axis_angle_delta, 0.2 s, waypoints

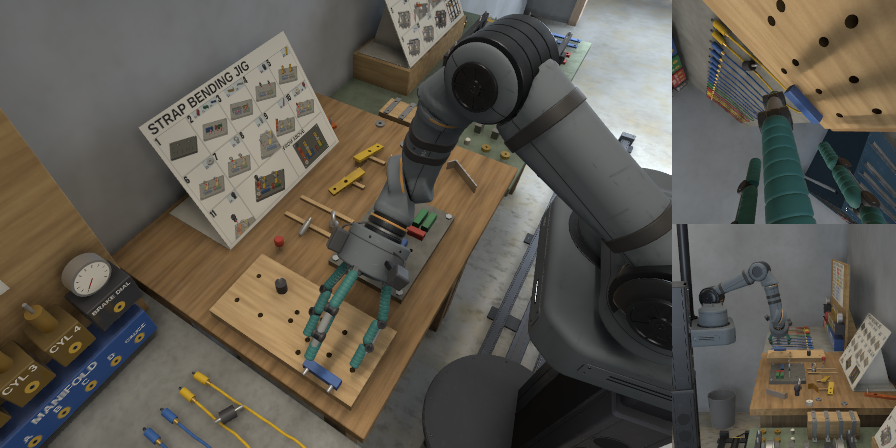R 425 243 99, 18 78 -60, -14 -58 -80, 93. Base. Camera 298 487 741, 25 -58 -77, -93 -37 -2

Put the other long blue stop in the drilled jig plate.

position: -0.2 -0.9 0.3; rotation: 0.97 -0.23 0.00 12.0
base: 0.0 0.0 0.0
